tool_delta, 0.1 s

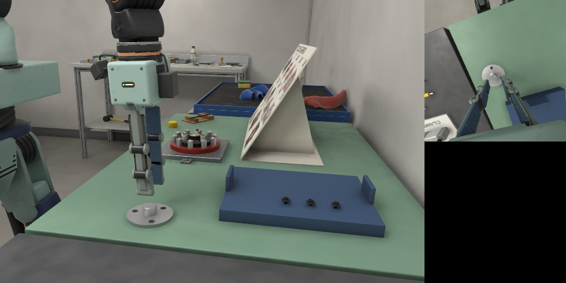R -95 218 529, 5 100 0, 22 -1 98, 33. Base. Camera 1137, 1 29 96, 100 -2 0

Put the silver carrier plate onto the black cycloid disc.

R500495516501500501500
